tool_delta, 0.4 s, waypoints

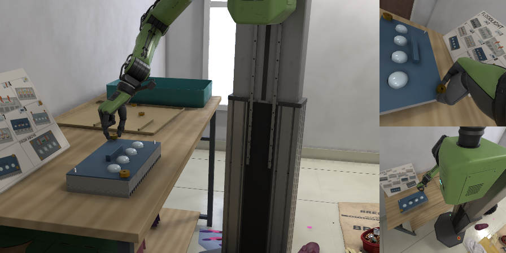R -238 390 1215, -1 100 0, -75 -1 -66, 12, tips 14 29 125, 15 67 126, 7 45 63, -10 43 57. Base. Camera 461, 0 28 96, 100 -2 0

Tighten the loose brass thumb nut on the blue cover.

R500500501500500500496t483504500i516496500m500499504r500499502 B500500500
